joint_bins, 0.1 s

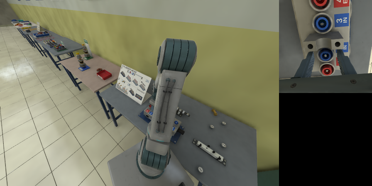R joints 45 21 7 132 -6 28 -53, 345 -230 142, 0 0 -100, -34 94 0, 46. Torso joints 604. Base. Head -29 45. Camera -5 110 779, 62 -35 -70, -49 -87 0

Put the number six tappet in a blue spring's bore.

129 125 129 128 129 131 127 106 128 128 128 128 128 128
